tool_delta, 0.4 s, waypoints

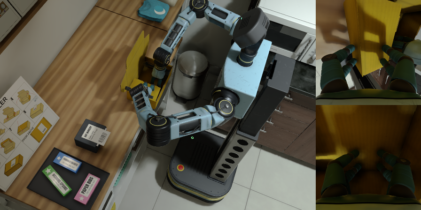R 122 1502 1064, 0 100 0, 35 0 94, 39, tips 18 -28 131, 19 27 131, -19 28 131, -19 -25 131. L 60 1442 933, 20 84 50, 31 -54 79, 58, tips 19 37 131, 19 -37 131, -19 -37 131, -19 38 131. Base. Camera 1520, 7 85 52, 100 -8 0

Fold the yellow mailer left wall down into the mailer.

R500501508499500500498t500501500i500498500m500498500r500497500 L502497518544500499499t500499500i500500500m500499501r500499500 B500500500
